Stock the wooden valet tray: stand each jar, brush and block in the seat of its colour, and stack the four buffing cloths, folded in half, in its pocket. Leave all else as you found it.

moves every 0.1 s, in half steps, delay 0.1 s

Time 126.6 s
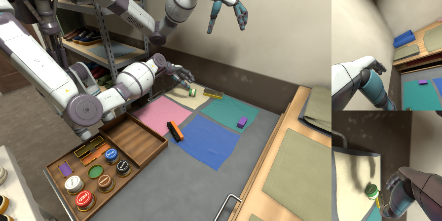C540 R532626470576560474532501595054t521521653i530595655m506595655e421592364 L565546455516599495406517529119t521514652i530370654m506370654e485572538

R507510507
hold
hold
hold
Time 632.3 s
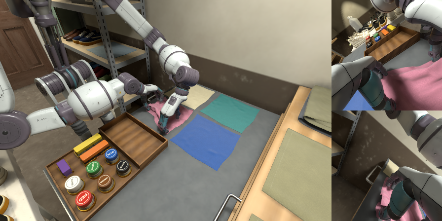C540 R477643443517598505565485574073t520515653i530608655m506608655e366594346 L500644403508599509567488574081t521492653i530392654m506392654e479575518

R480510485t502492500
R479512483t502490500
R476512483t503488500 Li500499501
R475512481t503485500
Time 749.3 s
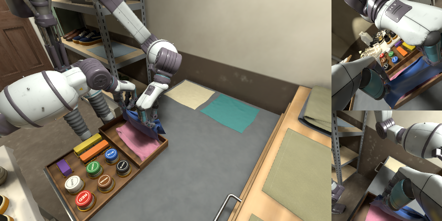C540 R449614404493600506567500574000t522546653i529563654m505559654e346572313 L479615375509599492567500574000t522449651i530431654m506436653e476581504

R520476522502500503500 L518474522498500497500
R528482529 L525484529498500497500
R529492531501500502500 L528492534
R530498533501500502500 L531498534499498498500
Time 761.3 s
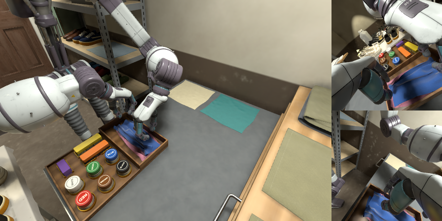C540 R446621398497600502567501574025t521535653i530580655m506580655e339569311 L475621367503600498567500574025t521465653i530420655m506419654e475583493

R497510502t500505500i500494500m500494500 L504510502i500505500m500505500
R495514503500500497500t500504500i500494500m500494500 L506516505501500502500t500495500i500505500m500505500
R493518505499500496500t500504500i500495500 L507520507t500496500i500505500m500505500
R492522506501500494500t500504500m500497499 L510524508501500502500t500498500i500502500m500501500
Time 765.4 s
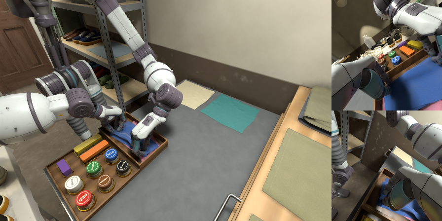C540 R433640390496600497567505574005t522545653i530571655m506570654e325565310 L468639358487598486566519572005t521454653i530429655m506429654e465589489

hold
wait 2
R499500498498500501500
R499500498497500502500
R498500497495500503500
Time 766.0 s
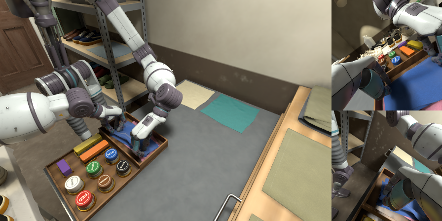C540 R433640389496600496567506574005t522545653i530571655m506570654e325565310 L468639358487598486566519573005t521454653i530429655m506429654e465590489

R495500496495500503500
R493500493493500505500
R493500493493500505500
hold
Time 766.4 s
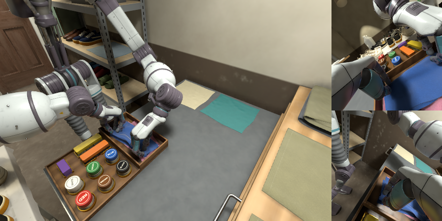C540 R432640388493599492567510574005t522545653i530571655m506570654e326565310 L468639358487598486566519573005t521454653i530429655m506429654e465590489

R498502497
R499502498500500503500
hold
hold
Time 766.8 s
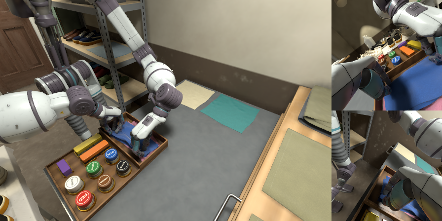C540 R431640388492599491566512574005t522545653i530571655m506570654e326565310 L468639358487598486566519573005t521454653i530429655m506429654e465590489

hold
R500494500t500496500i500504500m500504500 L500494500t500504500i500497500m500497500
R500486500500500497500t500493500i500507500m500508500 L500486500502500499500t500507500i500493500m500493500
R503470500502500496500t500490500i500510500m500510500 L503472500505500497500t500510500i500490500m500490500
R504460502505500497500t500489500i500511500m500511500 L504460502508500494500t500511500i500489500m500489500
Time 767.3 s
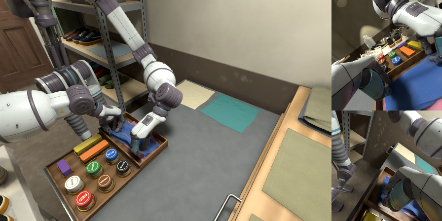C540 R431639388492599491567512574012t521542653i530574655m506574654e327565310 L468637358488598486566519573011t521458653i530426655m506426654e466589489

R513448508507500495500t500488500i500511500m500511500 L513450508510500493500t500510500i500490500m500490500
R522446514507502493500t500488500i500511500m500511500 L524446513510500490500
R534448520507500493500t500488500i500511500m500511500 L535448519510500490500
R543456526507500495500t500489500i500511500m500511500 L540454523511500492500
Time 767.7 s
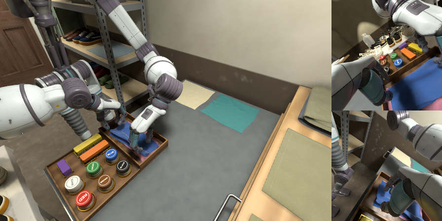C540 R434629389496600495567507574039t521528653i530588655m506588654e327563308 L471628360493599492567511574035t521469653i530414655m506414654e471586489

R549464529505500497500t500492500i500508500 L547462526510500493500e528480505
R554468528505500497500 L552466525508500494500
R556476524 L557474522505500497500
R559482522503500498500 L560480519503500498500
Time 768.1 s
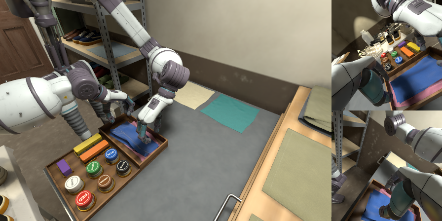C540 R443622395499600499567502574061t521517653i530599655m506599654e335567310 L480620365498600498567502574037t521470653i530413655m506413654e477582490

R564490519 L564490519
R567494516 L567492519502500499500
R567494516 L566492517
R566494517 L565494516
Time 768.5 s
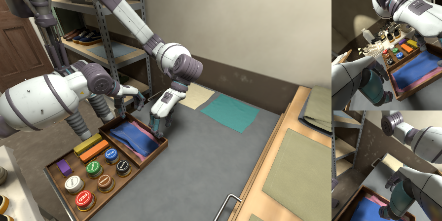C540 R456619399499600500567500574062t521517653i530599655m506599654e347573313 L493617369500600500567500574037t521470653i530413655m506413654e482578491

R559494515 L558494513
R550496512 L548496513
R533498509 L534496510
R521498505 L522496507
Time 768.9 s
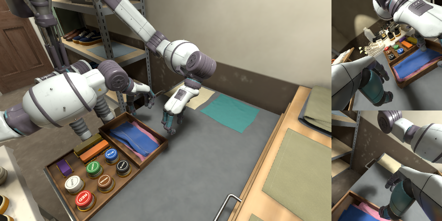C540 R467618402499600500567501574062t521517653i530599655m506599654e359576317 L504616372499600500567500574037t521470653i530413655m506413654e486574491

R508500501
R503500500
hold
hold
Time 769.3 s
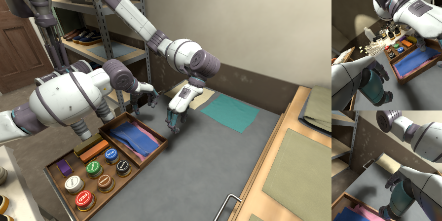C540 R470618402499600500567500574062t521517653i530599655m506599654e362576318 L507616373500600500567500574037t521470653i530413655m506413654e487573491

hold
R505502507t500501500i500499500m500499500 L505500504t500504500i500497500m500497500
R513502515 L510500510499500498500t500507500i500493500m500494500
R526504531 L518500519t500510500i500490500m500491500
R538506544 L525502529498500497500t500509500i500492500m500492500
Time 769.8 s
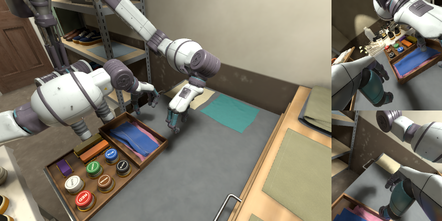C540 R471618404500600500567500574061t521517653i530599655m506598654e363577319 L508616373500600500567500574043t521473653i530410655m506410654e487573492

R550508558 L536500541496500498500
R557510565 L543500551495500496500
R562510571 L549500556497498495500
R562510571 L550500558495500493500
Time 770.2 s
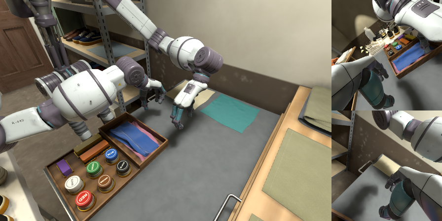C540 R481619414499600500567500574060t521518653i530598655m506598654e374581328 L514616381502600498567500574059t521482653i530402655m506402654e488572498

R562510571 L550500558495500493500
R561510570 L550500558497500495500
R559512571 L550502558497500495500
R559512571 L550500558495500496500
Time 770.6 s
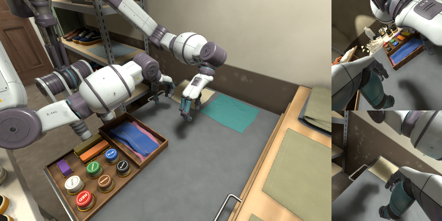C540 R493622428499600500567501574060t521518653i530598655m506598654e389585340 L524616392506600495567500574060t521482653i530402655m506402654e488570507

R561514570 L548504559497500495500
R561518570 L548504559497500495500
R560522568 L544508560497500495500
R558526569 L542512561
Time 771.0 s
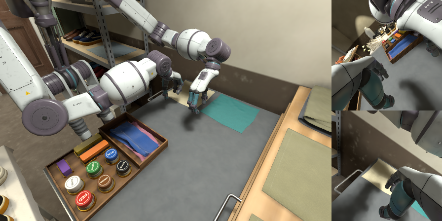C540 R505625442499600500567501574060t521518653i530598655m506598654e401586353 L534616403509599492567500574060t521482653i530402655m506402654e489567516

R557530568 L541516562498500497500
R556532566502500496500 L541516562498500497500
R555536564e542492561 L538520561
R551542562e554474538 L534520559499498498500
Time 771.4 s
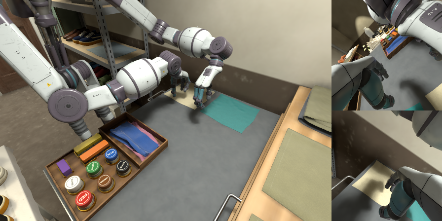C540 R517630456499600500567501574060t521518653i530598655m506598654e412585366 L543619415511599489567500574060t521482653i530402655m506402654e488565523

R536550545e557462509 L527518549
R523554523500502497500e547462487 L524514542500500497500
R507548507e527476483 L516510526
R502532499e512486486 L509506516499500498500
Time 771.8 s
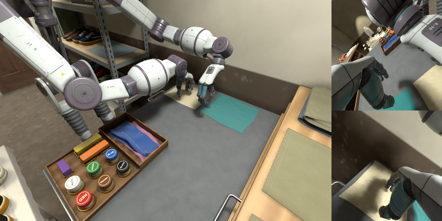C540 R525640466500600500567500574060t521518653i530598655m506598654e423578371 L549623426512599489567500574060t521482653i530402655m506402654e487563528

Re503494490 L505500507
R499506498
R500502500
hold
